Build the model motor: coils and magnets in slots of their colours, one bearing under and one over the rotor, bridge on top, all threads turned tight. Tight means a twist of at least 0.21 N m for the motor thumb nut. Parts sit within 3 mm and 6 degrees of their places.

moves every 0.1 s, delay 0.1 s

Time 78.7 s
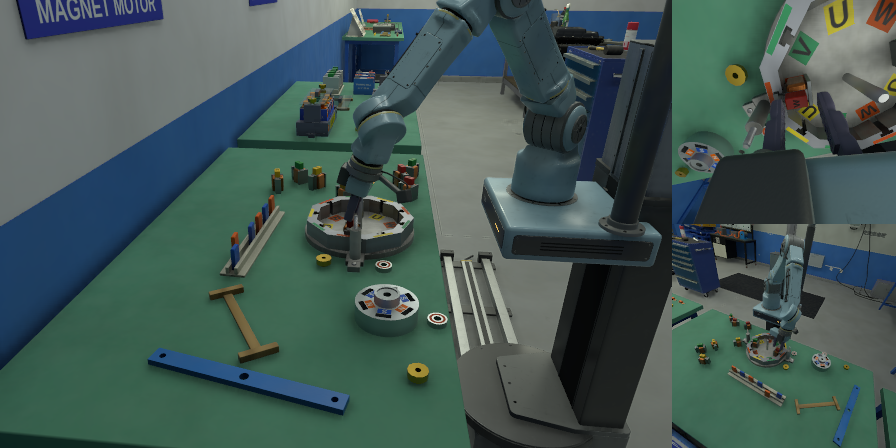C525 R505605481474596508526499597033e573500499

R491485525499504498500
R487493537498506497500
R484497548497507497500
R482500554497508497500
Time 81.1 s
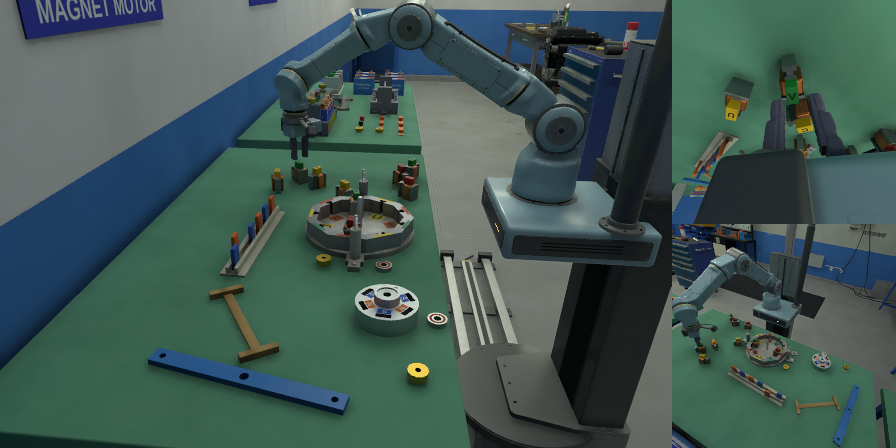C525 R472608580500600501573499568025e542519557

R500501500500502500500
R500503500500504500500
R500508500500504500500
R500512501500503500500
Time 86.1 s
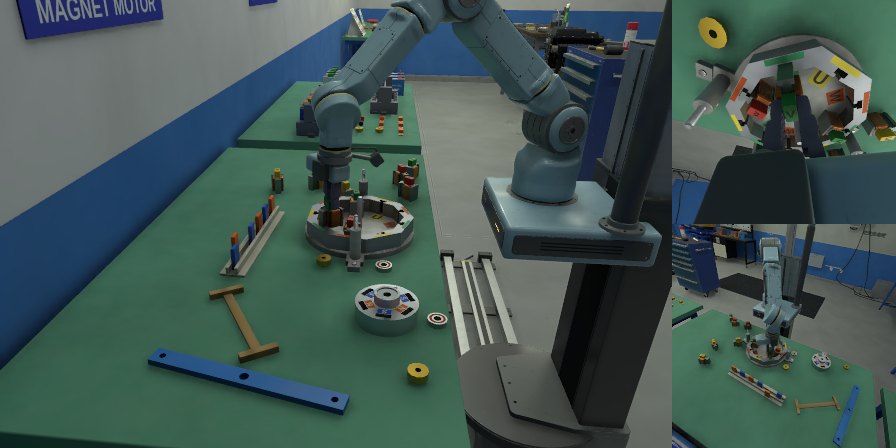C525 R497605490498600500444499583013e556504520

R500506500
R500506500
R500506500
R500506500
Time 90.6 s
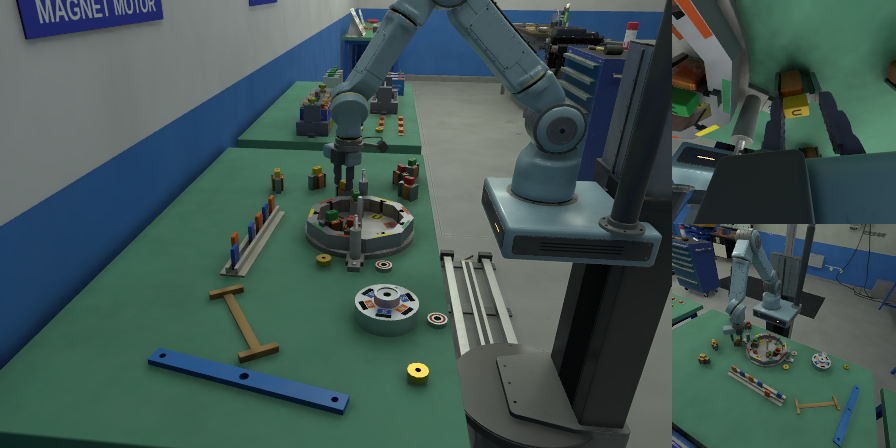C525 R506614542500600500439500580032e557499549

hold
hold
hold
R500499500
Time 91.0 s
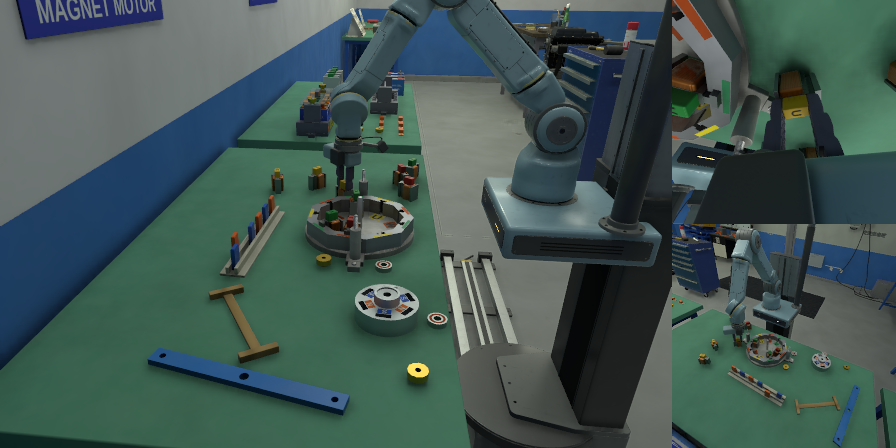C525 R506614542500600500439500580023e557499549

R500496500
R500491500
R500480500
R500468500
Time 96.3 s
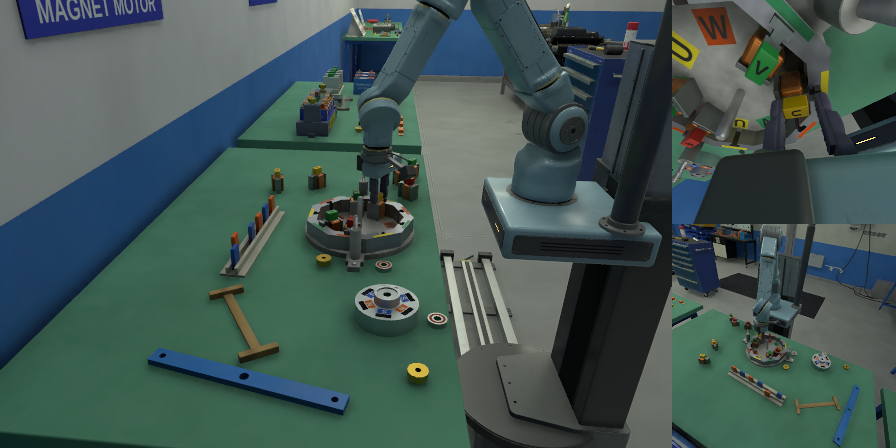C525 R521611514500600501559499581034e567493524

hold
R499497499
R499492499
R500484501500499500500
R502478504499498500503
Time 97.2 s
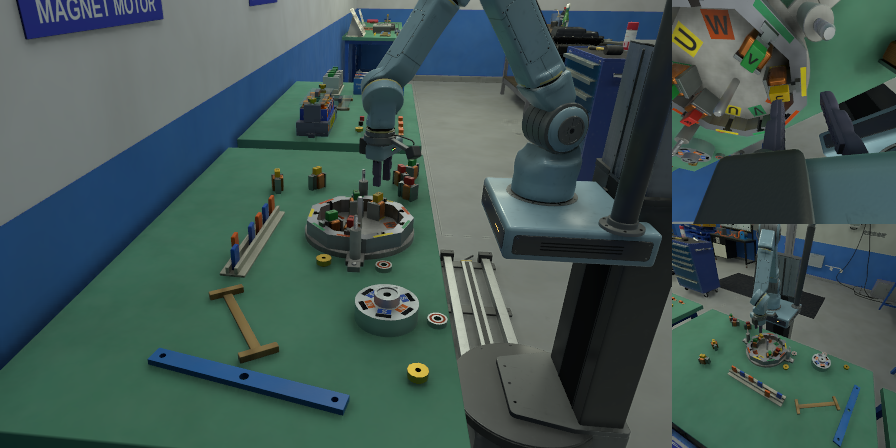C525 R523602520500600501549499587036e574487531

R522500556500473500500
R523500558500472500500
R523500557500472500500
R523499557500472500500
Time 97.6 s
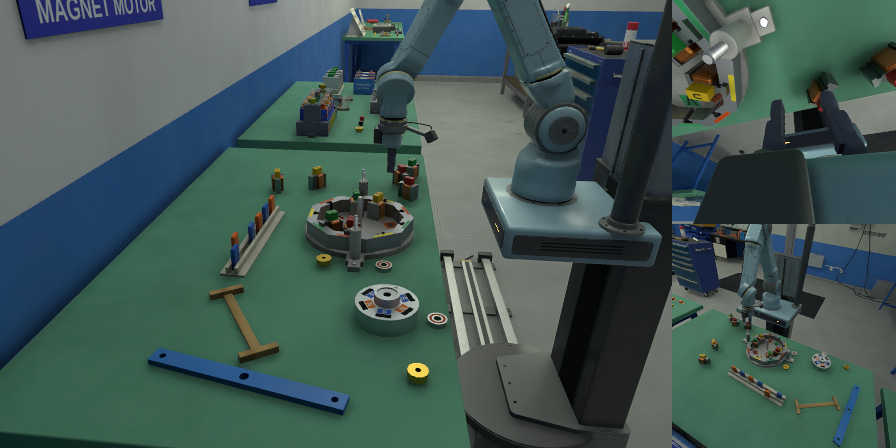C525 R533602544500600500511500599036e579483547

R520500551501475500500
R518502544501478500500
R513509531500484500500
R507514520500490500500
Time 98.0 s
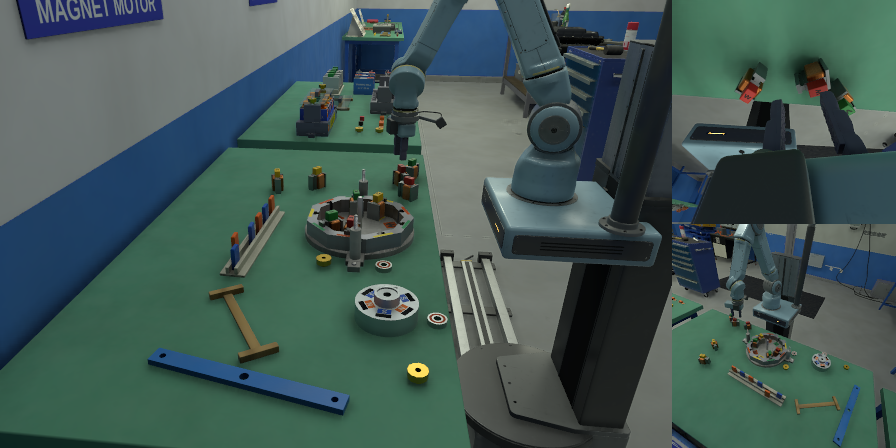C525 R543602566500600500473500596036e586482560

R503512509500495500500
R502507503
hold
hold
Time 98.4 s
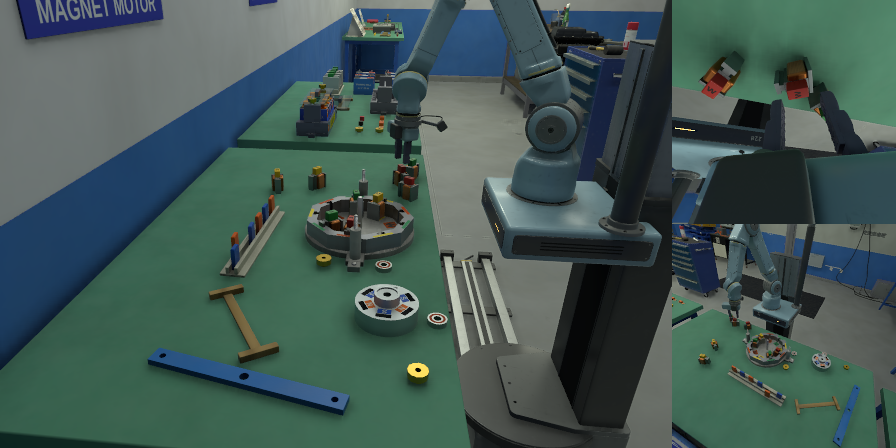C525 R545607572500600500464500593036e583484565

hold
R499502500500499500500
R499504501
R500508501
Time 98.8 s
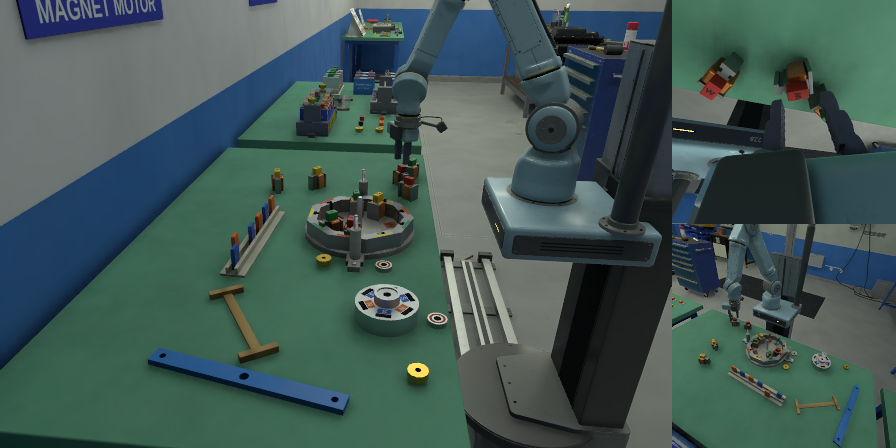C525 R545608572500600500464500593036e583484565

R500511500
R500512500
R499511502
R500507502
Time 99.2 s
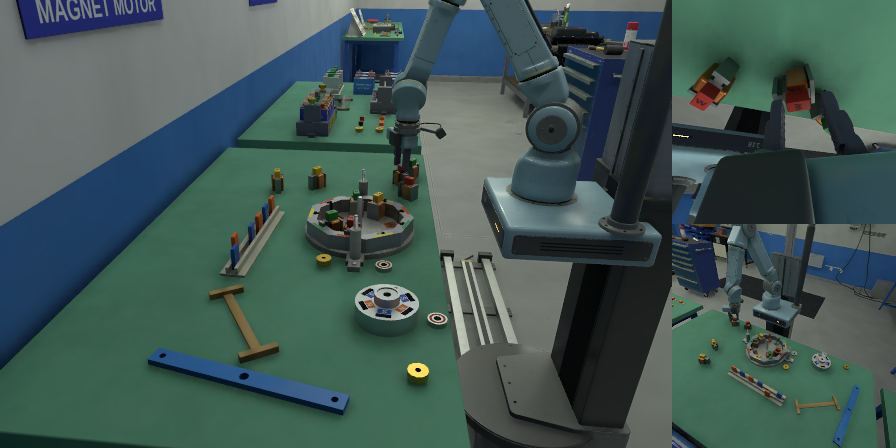C525 R545612572500600500463500593036e579486566

R499503501501500500464
R500501500
hold
hold
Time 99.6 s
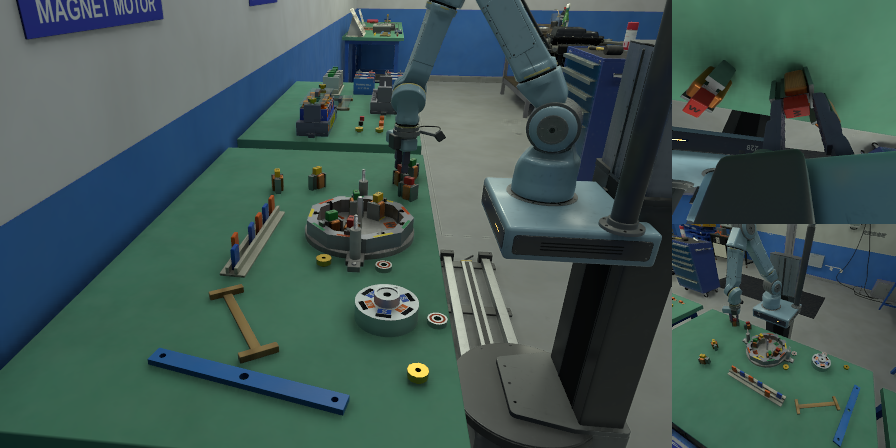C525 R544614573500600501463499593024e577488566

hold
hold
hold
R500497500
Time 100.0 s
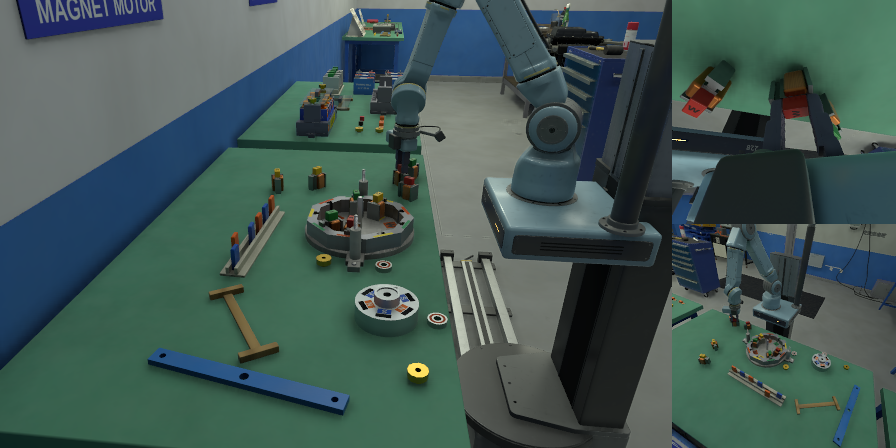C525 R544614573500600501463499593023e577488566

R500492500
R500480499500499500500
R499469496500497500500
R498461485500491500500
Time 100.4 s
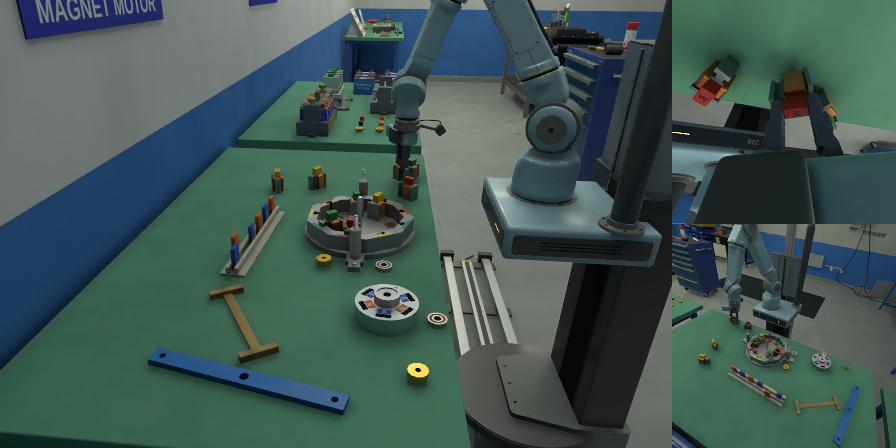C525 R544608572500600501462500593023e580485566

R495460473500483500500
R493469459500475500500
R491481449500468500500
R490490441500463500500
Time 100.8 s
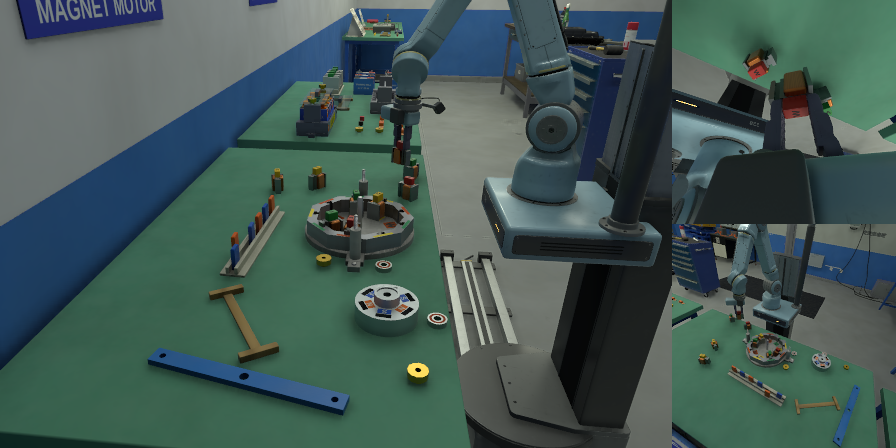C525 R542593558500600501436500577023e593478558

R490496440500462500500
R489500441499463500500
R489501440499463499500
R490500442500464500500
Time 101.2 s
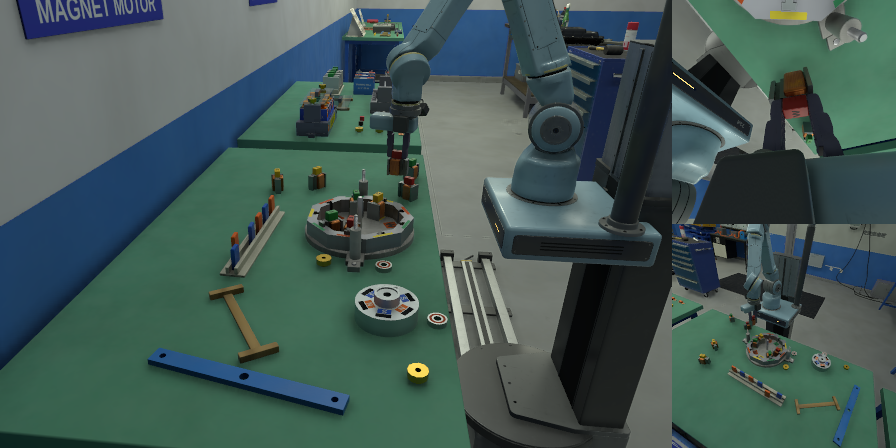C525 R537592532500600500404500530023e589479552

R491500446500467500500
R493500455500472500500
R494502468499479500500
R497508482499488500500
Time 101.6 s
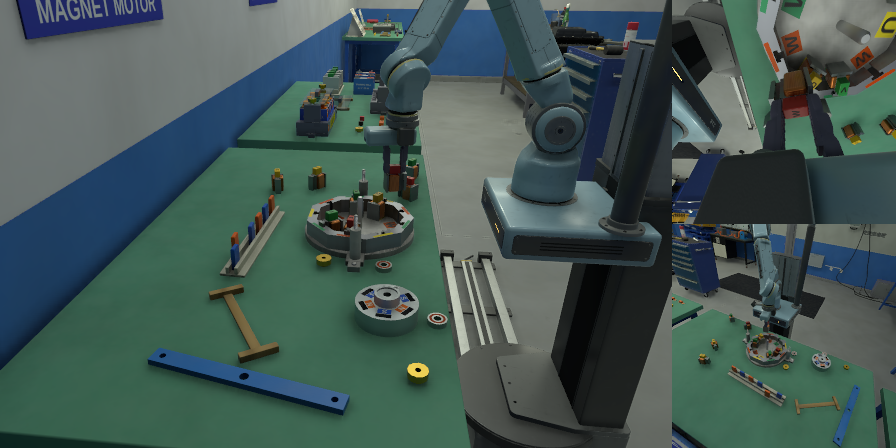C525 R533592510500600501401501483023e580483546

R499515491500495500500
R500518497
R500518500
R500512500
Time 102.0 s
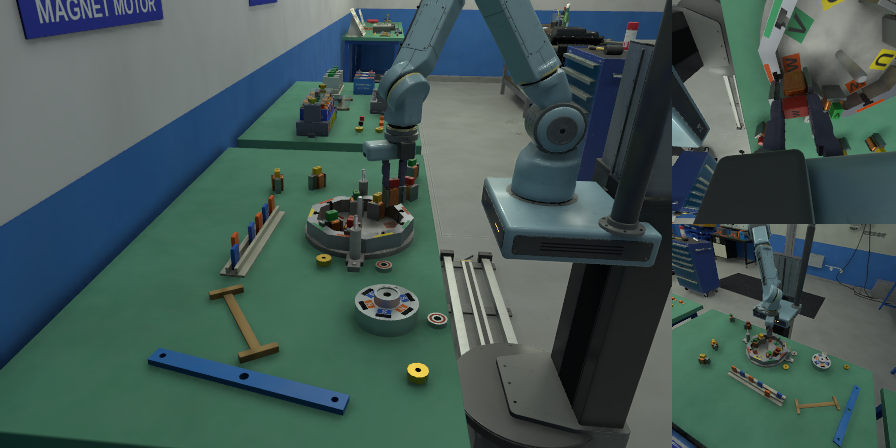C525 R532599506501600501403501475023e573487543

R500506500
hold
hold
hold
R500499500
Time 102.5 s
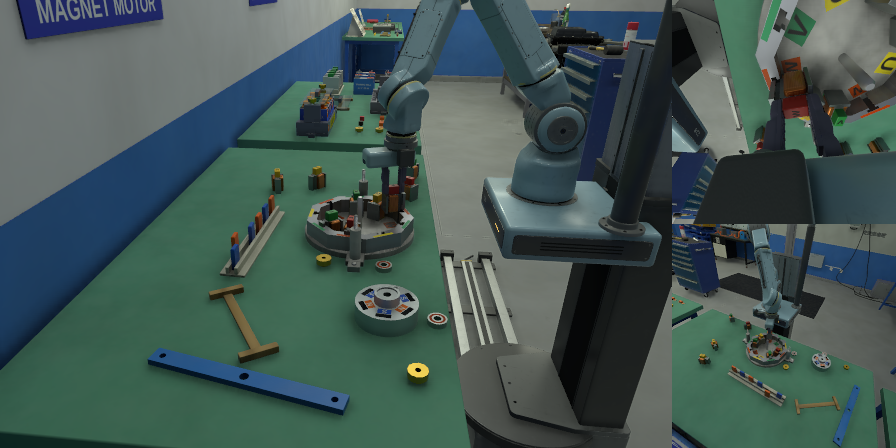C525 R532602506501600501403501476023e571488543

R500501500500499501500
R500502500
R500503500500499500500
R500504500
R500505500
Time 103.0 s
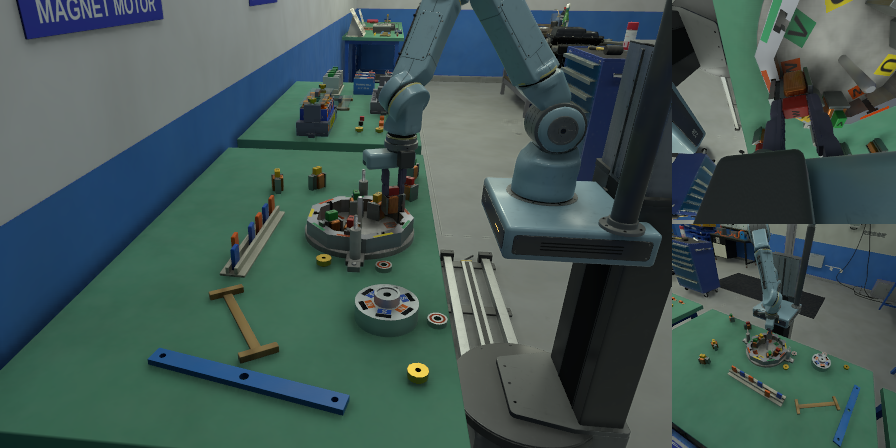C525 R532603506500600501403500474023e570489542

R501505500
R500506500
R500506500
R500506500
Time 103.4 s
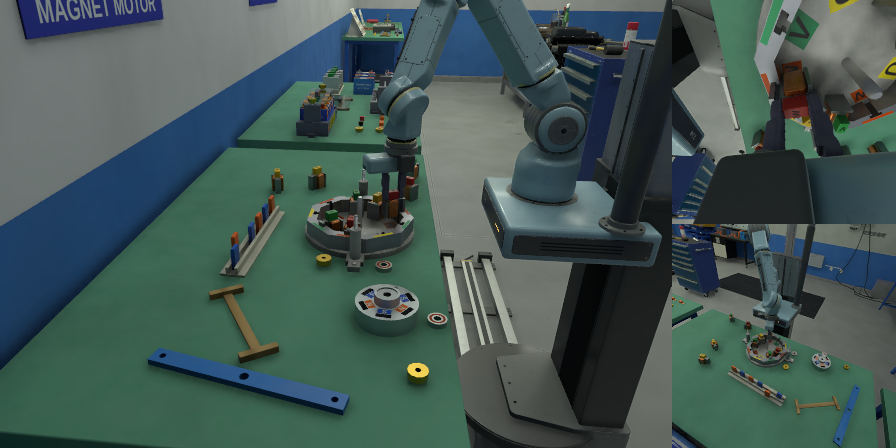C525 R532605506500600501403501474023e568490542

R500505500
R500506500
R500506500
R500506500
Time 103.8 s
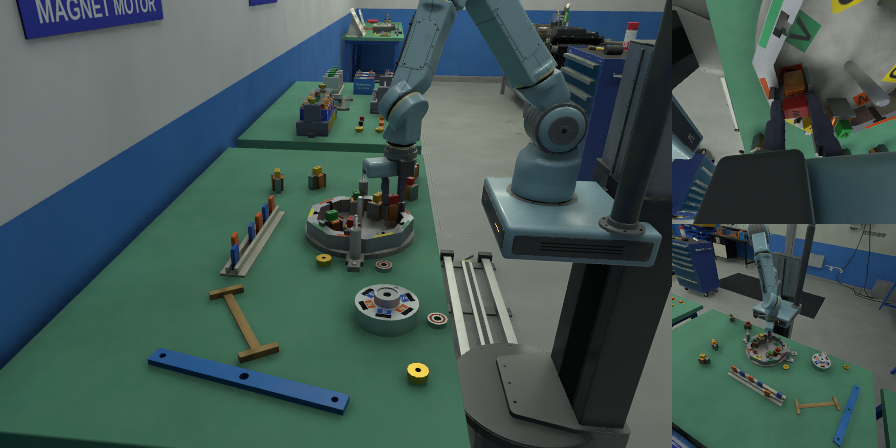C525 R533608506500600501403500474023e567491541

R500506500
R500505500
R500505500
R500504500
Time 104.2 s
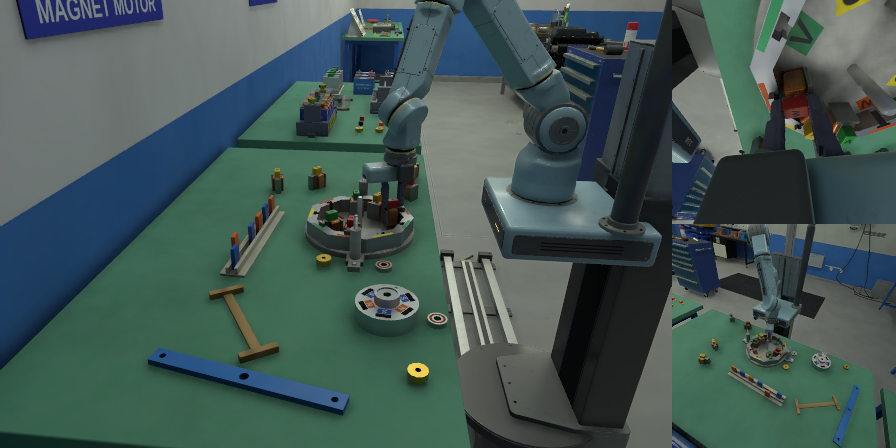C525 R533610506500600501403500474023e565492540

hold
hold
R500499500
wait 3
R500500500500500500510
hold
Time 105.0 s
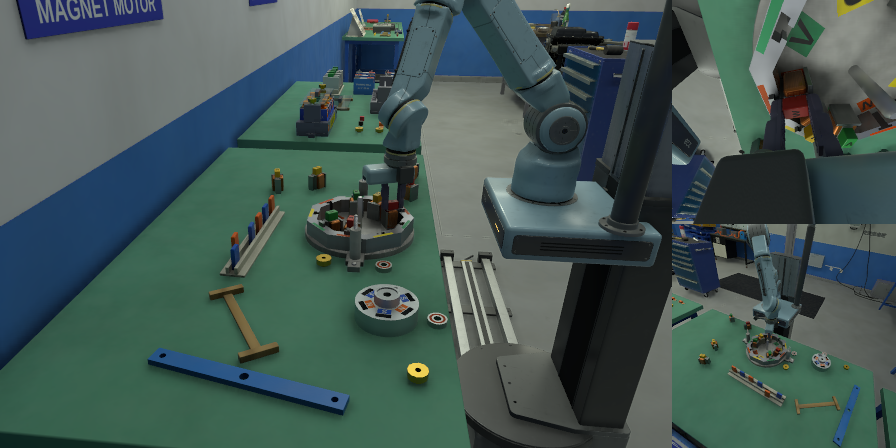C525 R533611506500600501403500474023e565493540

hold
hold
R500499500
R501497500
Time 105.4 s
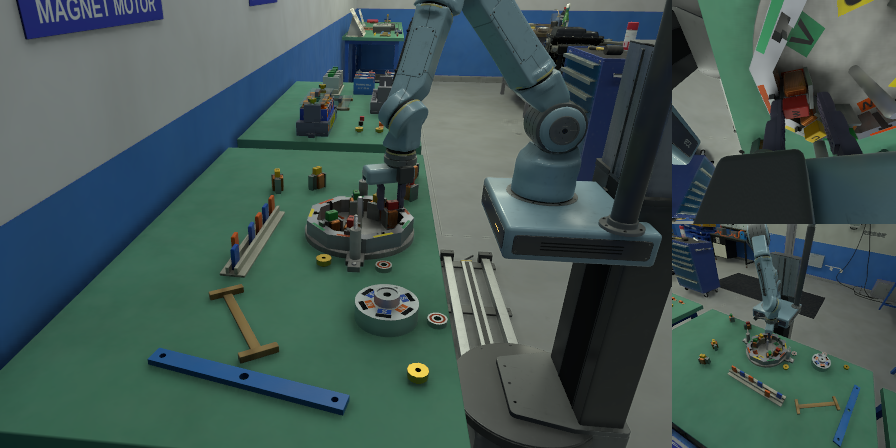C525 R533611506500600501403500474033e565493540

R502491501
R502482502500501500500
R502479506500502500492
R503485515500505500500
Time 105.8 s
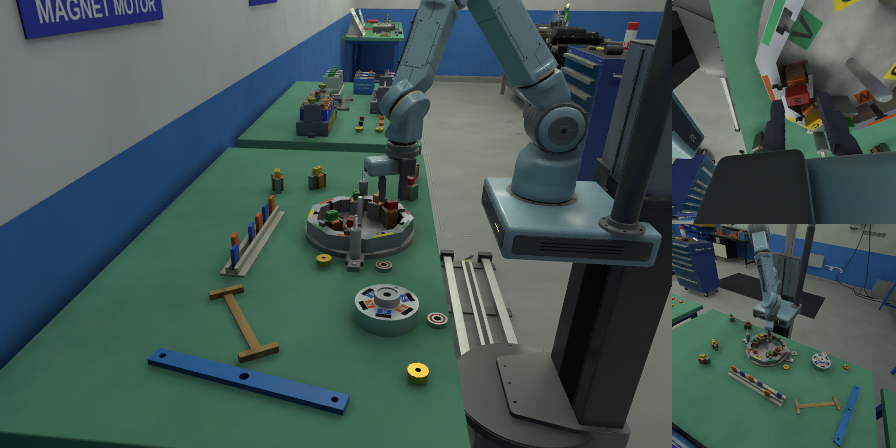C525 R533605507500600501403500475033e568490541

R506492527500509500500
R509497541500514500500
R512499551500517500500
R514500556500519500500
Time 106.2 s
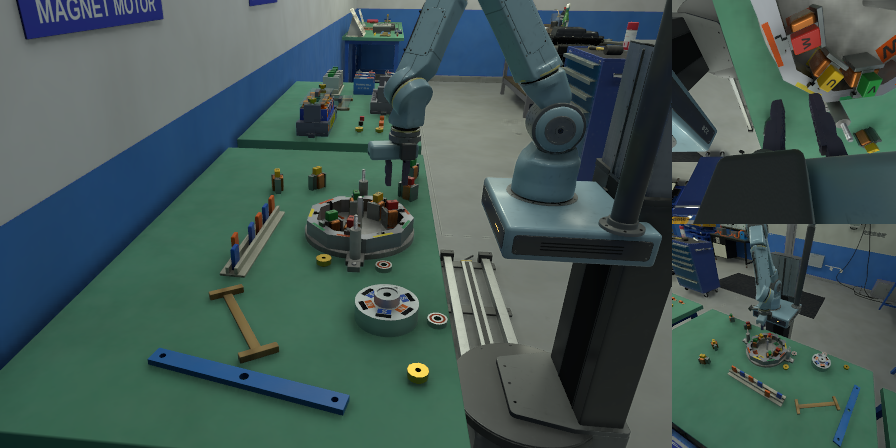C525 R537602521500600501400500492025e576485547

R514500557500519500500
R514500557500518500500
R515500557500519500500
R515500556500519500500
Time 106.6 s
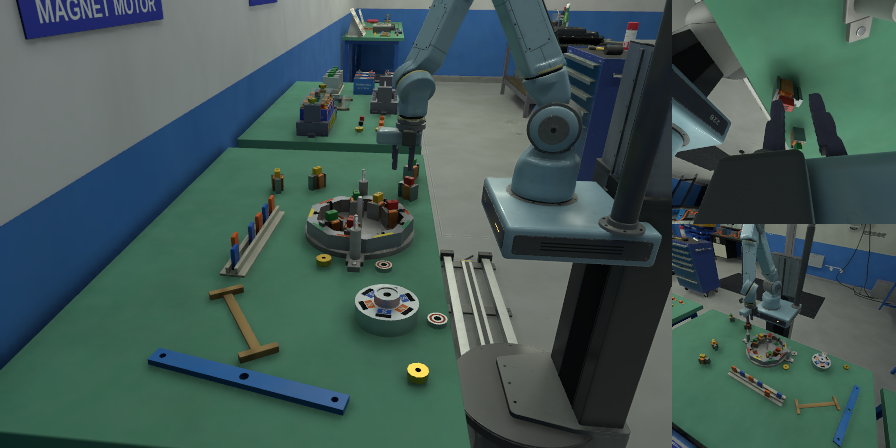C525 R543602547500600500402500520025e584482557

R514500557500519499500
R514500558501519499500
R514500554501517500500
R512501547500515500500
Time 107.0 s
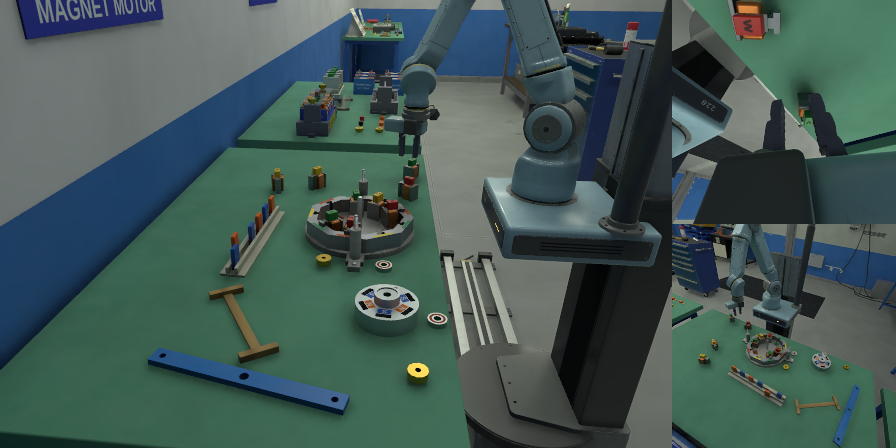C525 R550602572501600500412500548025e591481567

R510504538500513500500
R506510525501509500500
R504513514501505500500
R501511506
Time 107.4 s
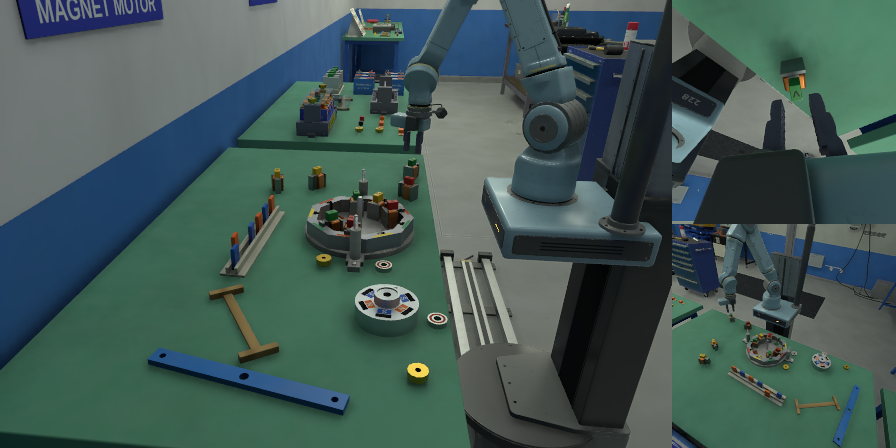C525 R554605586500600500422500562025e593482574

R500506502
R500502500
hold
hold
hold
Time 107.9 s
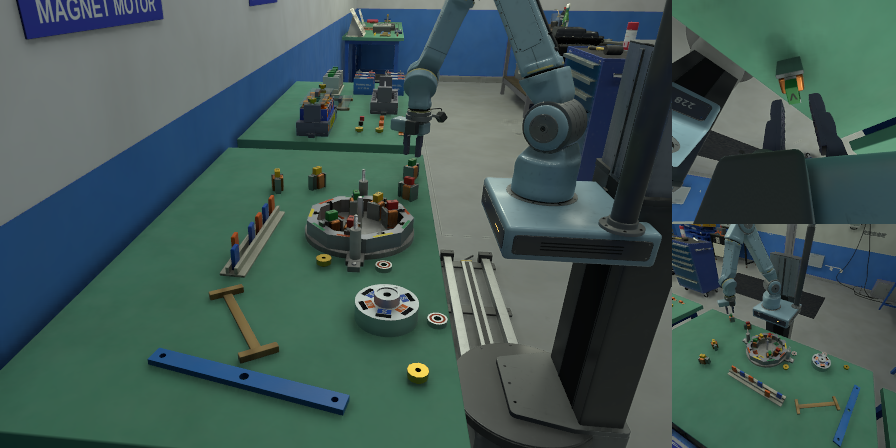C525 R554607587500600501422500563025e591484576

R500501500
R500504500
R500508500499500500500
R500511500
R500512501
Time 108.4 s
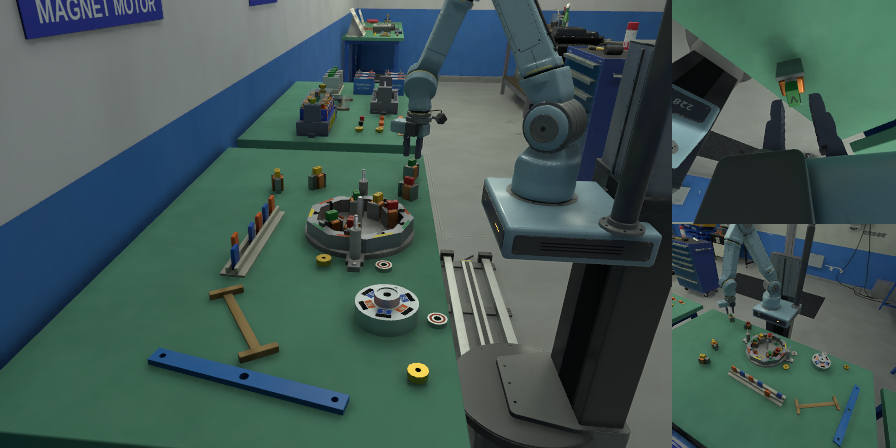C525 R554609587500600500422500562025e589485577

R499510501
R499507501
R499503501500500500475
R499501501
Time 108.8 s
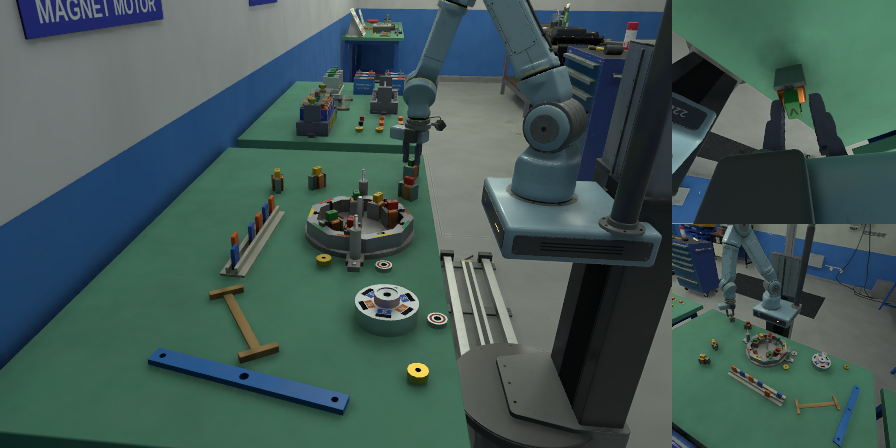C525 R554614588501600500422501562025e585487579

hold
hold
hold
hold
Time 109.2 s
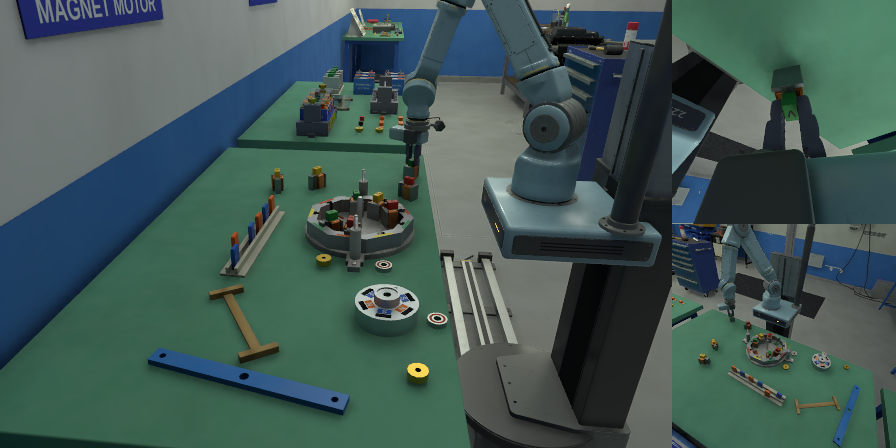C525 R554614588501600500422501562014e585488579

R500499500
R500497498
R499491495500502500500
R496479485501506500500
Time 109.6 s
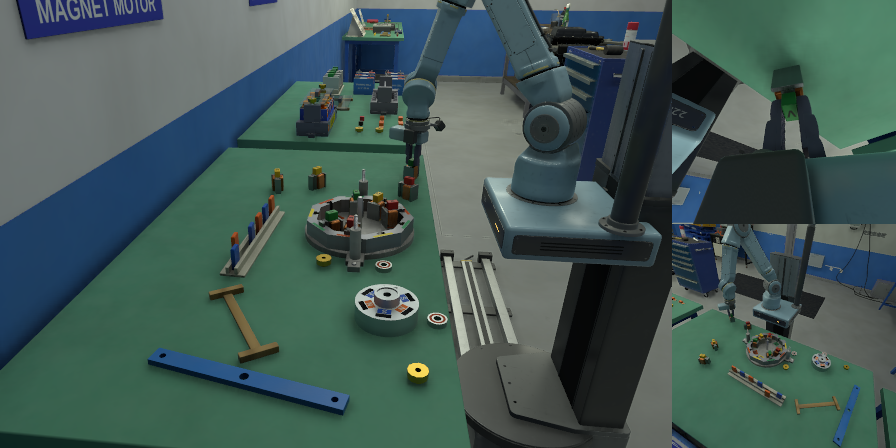C525 R554614588501600500422501562013e585487579

R492468473501511500500
R489461458500516501500
R486460448500521501500
R485468442500523500500
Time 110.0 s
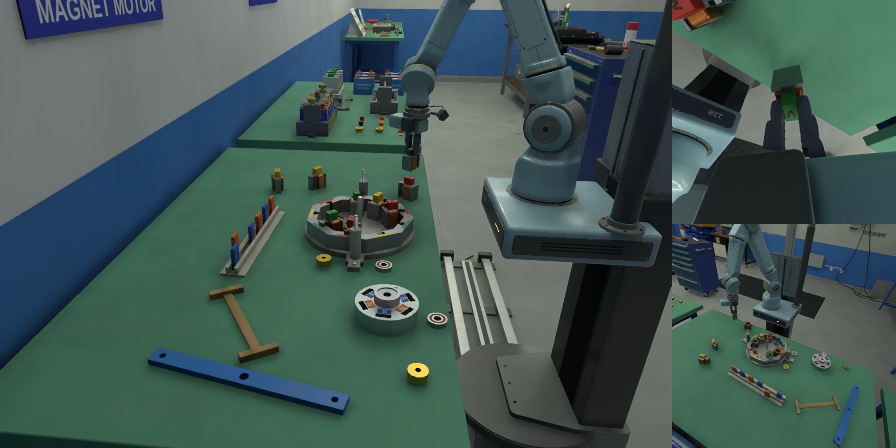C525 R550601576500600500433500574013e592480567

R484481441499523499500
R484491440499524500500
R484497439500525500500
R484500440500524500500
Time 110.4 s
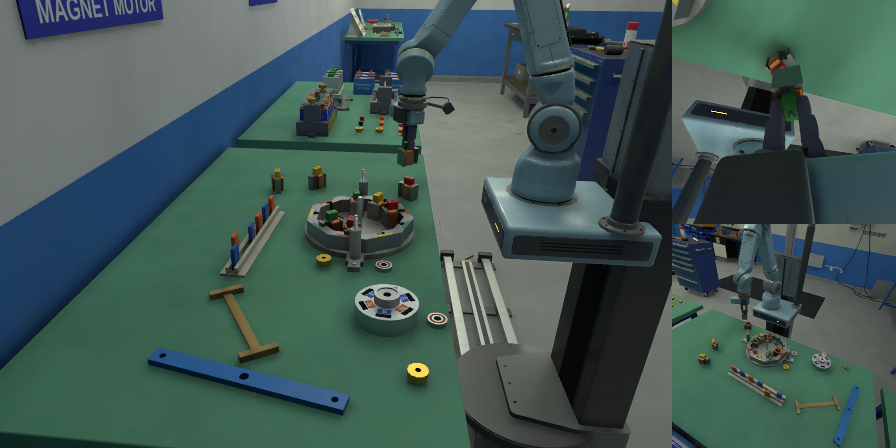C525 R543592550500600500463500593013e595477552

R484500441500524500500
R485499441500524500500
R484499441500524500500
R484500442500523500500
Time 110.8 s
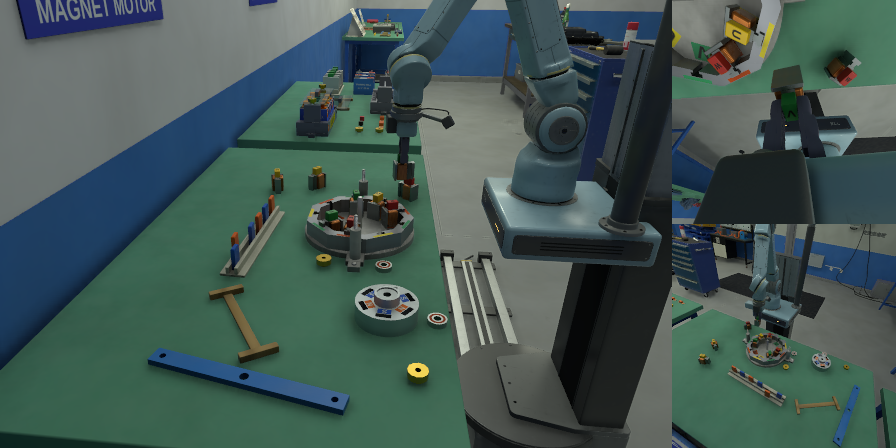C525 R536592524500600501500499600013e588479541

R485500444500523501500
R487500450499520501500
R490501461499516500500
R493507475500511500500
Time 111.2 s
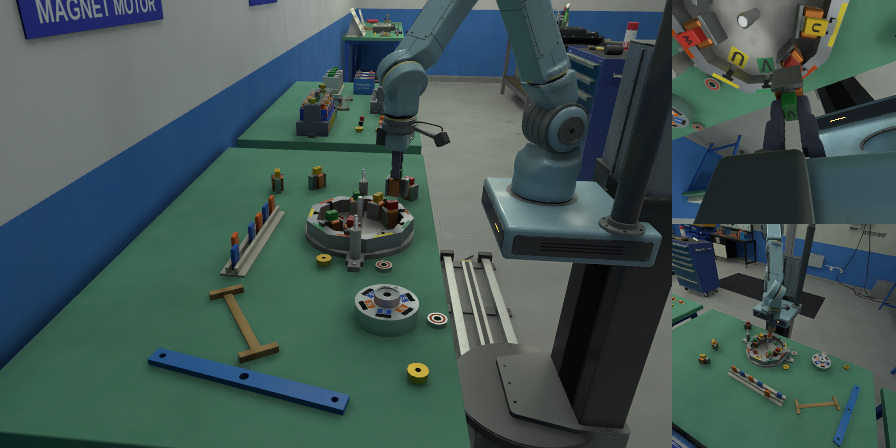C525 R530592499500600501533499595013e581484528

R496515486500506500500
R498519495
R500518499
R501512500
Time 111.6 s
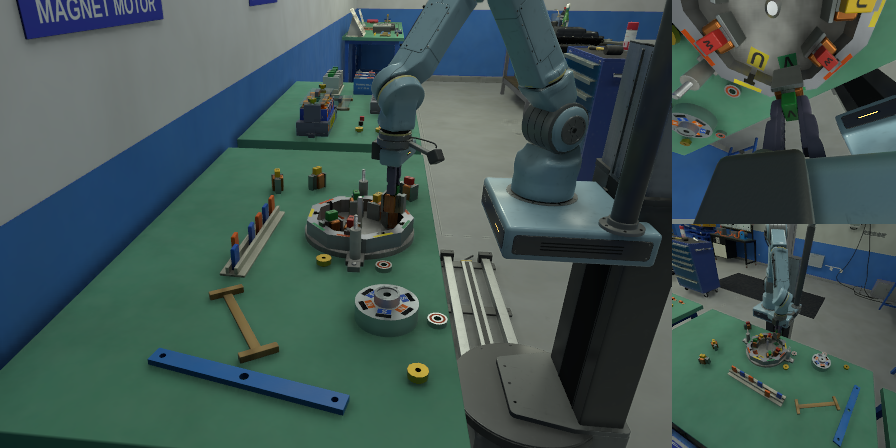C525 R527598492500600501543499590013e576488522

R500505501
R500501501
hold
hold
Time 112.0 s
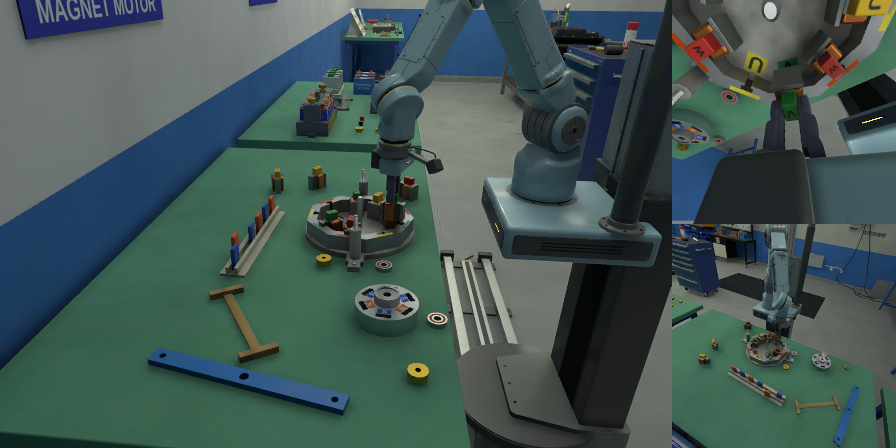C525 R527602492500600500543500590013e574489521

hold
R500501501
R500502501
R500503500
R500504500
